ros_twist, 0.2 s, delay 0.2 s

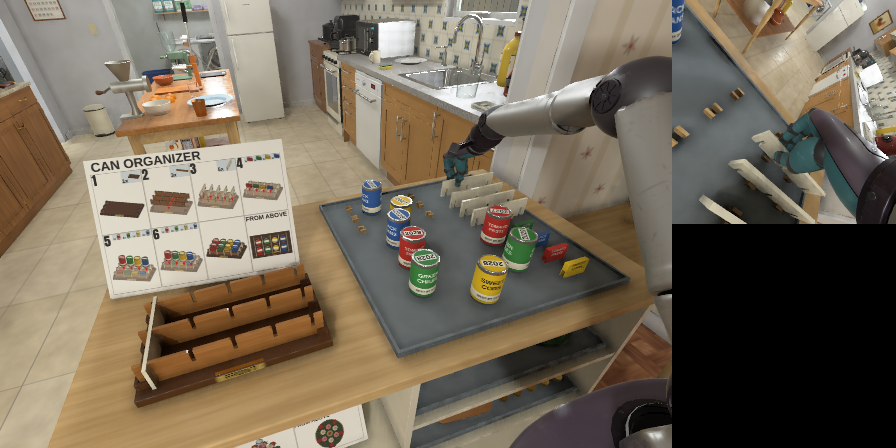R 765 -191 64, 3 -17 -98, 99 15 0, 1, tips 15 38 125, 21 55 126, 4 54 125, -13 50 122, -27 51 109. Base. Camera 32 382 528, 79 -22 -57, -30 -95 -5

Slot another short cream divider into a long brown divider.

twist: {linear: {x: 0.001, y: 0.003, z: 0.049}, angular: {x: 0.00, y: 0.00, z: 0.00}}
gripper: {position: 0.000}
thumb: {thumb_x: 0.000, thumb_y: 0.000, thumb_z: 0.000}
index: {index_x: 0.000, index_y: 0.000, index_z: 0.000}
middle: {middle_x: 0.000, middle_y: 0.000, middle_z: 0.000}
ring: {ring_x: 0.000, ring_y: 0.000, ring_z: 0.000}
little: {little_x: 0.000, little_y: 0.000, little_z: 0.000}
cmd_vel: {linear: {x: 0.000, y: 0.000}, angular: {z: 0.00}}
